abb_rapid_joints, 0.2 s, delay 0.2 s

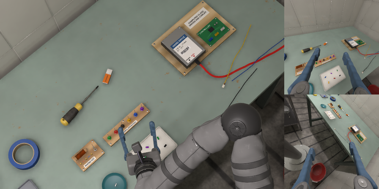R joints 45 47 -20 139 -119 103 -66, 388 -98 295, 21 71 -67, 90 14 42, 124. L joints 123 1 113 132 -15 -110 78, 456 546 268, 87 10 -48, 9 -99 -5, 84. Camera 35 492 1716, 35 2 -94, -10 -99 -5
T_ROB_R: MoveAbsJ [45.0,46.7,-20.3,138.8,-119.4,102.9,-65.9], vmax, fine, tool0;
T_ROB_R: g_MoveTo 124.0;
T_ROB_L: MoveAbsJ [123.0,1.0,112.8,132.1,-15.1,-109.5,78.0], vmax, fine, tool0;
T_ROB_L: g_MoveTo 84.4;

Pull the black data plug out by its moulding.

T_ROB_R: MoveAbsJ [44.9,46.7,-20.2,138.8,-119.3,102.9,-66.0], vmax, fine, tool0;
T_ROB_L: MoveAbsJ [110.3,-11.7,122.5,121.0,4.0,-81.8,75.4], vmax, fine, tool0;
T_ROB_L: g_MoveTo 68.4;
